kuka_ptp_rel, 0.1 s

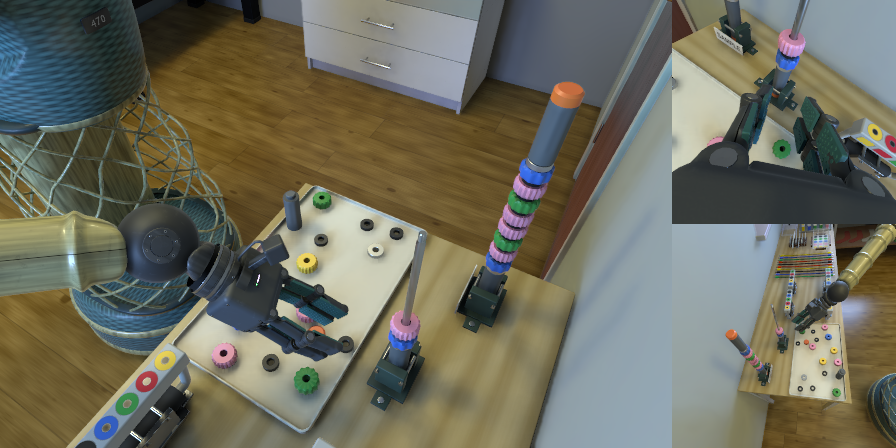R joints 96 62 67 113 44 35 57, 831 -272 126, 72 27 -64, 35 -94 0, 40. Torso joints 570. Camera 995 -513 663, -33 57 -75, 87 49 -2

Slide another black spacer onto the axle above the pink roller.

PTP_REL {A1 -1.54, A2 1.18, A3 0.33, A4 2.07, A5 -4.05, A6 2.63, A7 4.56}
SET_torso({t1 -1.5})
